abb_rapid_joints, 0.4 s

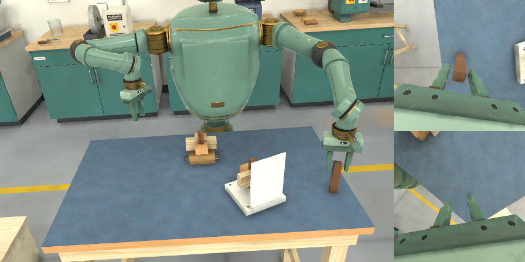R joints 91 83 -87 139 -127 108 142, 318 -324 179, 1 0 -100, 87 -50 1, 34. L joints 96 29 -114 42 133 -88 22, 629 346 104, 0 1 -100, -25 -97 -1, 42. Torso joints 339. Base. Camera 1488 -95 785, -86 0 -51, 3 100 -6
T_ROB_R: MoveAbsJ [91.1,82.6,-86.8,138.7,-127.0,107.7,141.7], vmax, fine, tool0;
T_ROB_R: g_MoveTo 34.2;
T_ROB_L: MoveAbsJ [96.2,28.6,-113.9,41.7,133.4,-88.0,22.3], vmax, fine, tool0;
T_ROB_L: g_MoveTo 42.0;
Set_torso [339.3];
Set_base [0.0,0.0,0.0];

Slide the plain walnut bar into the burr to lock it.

T_ROB_L: MoveAbsJ [95.8,28.5,-113.8,41.5,133.1,-87.5,21.8], vmax, fine, tool0;
Set_base [0.0,-0.1,0.0];
